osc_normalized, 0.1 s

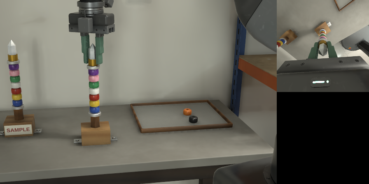R 643 198 238, 0 0 -100, -68 -73 0, 26. Camera -311 465 465, 88 -37 -31, -38 -92 0

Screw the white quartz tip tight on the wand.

[0.000, 0.000, 0.000, 0.000, 0.006, -0.321, 1.00]
